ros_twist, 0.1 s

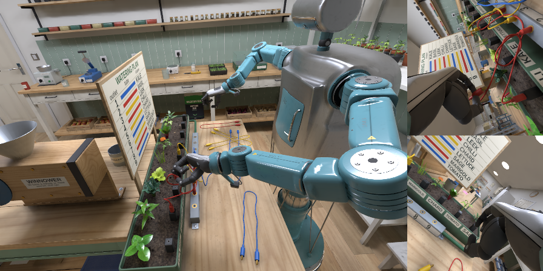R 444 -332 175, 36 0 -93, 93 0 36, 12, tips 17 28 106, 18 66 108, 6 44 74. L 587 280 218, 84 36 -40, -44 89 -11, 0, tips 17 -36 105, 19 -57 108, 7 -45 63. Base. Camera 479 717 652, 1 -84 -54, -100 3 -7

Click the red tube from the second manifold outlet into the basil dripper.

right_twist: {linear: {x: 0.000, y: 0.000, z: 0.000}, angular: {x: 0.00, y: 0.00, z: 0.00}}
right_gripper: {position: 0.012}
right_thumb: {thumb_x: 0.000, thumb_y: 0.000, thumb_z: 0.000}
right_index: {index_x: 0.000, index_y: 0.000, index_z: 0.000}
right_middle: {middle_x: 0.000, middle_y: 0.000, middle_z: 0.000}
left_twist: {linear: {x: 0.045, y: 0.269, z: -0.059}, angular: {x: 0.26, y: -0.64, z: 0.04}}
left_gripper: {position: 0.000}
left_thumb: {thumb_x: 0.000, thumb_y: 0.000, thumb_z: 0.000}
left_index: {index_x: 0.000, index_y: 0.000, index_z: 0.000}
left_middle: {middle_x: 0.000, middle_y: 0.000, middle_z: 0.000}
cmd_vel: {linear: {x: 0.000, y: 0.000}, angular: {z: 0.00}}
